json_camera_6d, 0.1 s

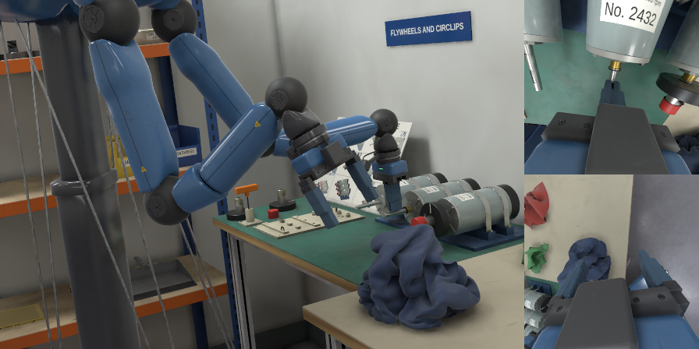R 155 57 1270, 51 86 -1, -73 42 -53, 94. L 350 83 1910, 17 97 20, 43 11 -90, 3. Camera 562, -11 -98 -18
{"right": {"position": [0.155, 0.057, 1.270], "rotation": [0.457, -0.274, -0.846, -0.732, 0.425, -0.532], "gripper": 0.094}, "left": {"position": [0.350, 0.083, 1.910], "rotation": [0.889, -0.235, 0.394, 0.427, 0.108, -0.898], "gripper": 0.003}}

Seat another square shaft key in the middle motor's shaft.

{"right": {"position": [0.155, 0.057, 1.270], "rotation": [0.456, -0.274, -0.847, -0.732, 0.425, -0.532], "gripper": 0.094}, "left": {"position": [0.347, 0.085, 1.909], "rotation": [0.889, -0.229, 0.396, 0.429, 0.117, -0.896], "gripper": 0.000}}
